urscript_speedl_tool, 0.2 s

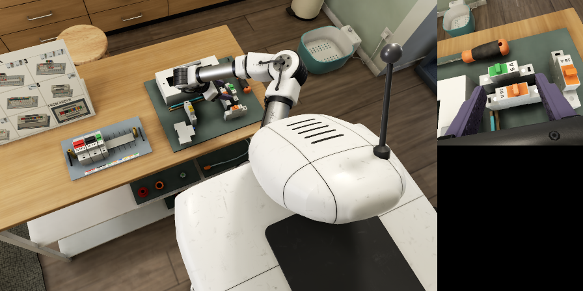R 98 1021 744, 67 67 31, 42 0 -91, 62. Base. Camera 1118, 7 89 44, 100 -8 0

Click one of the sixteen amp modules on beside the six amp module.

speedl(in_tool([-0.061, -0.004, 0.055, 0.00, 0.00, 0.00]), a=5)
rq_move(111)
set_base([0.000, 0.000, 0.00])
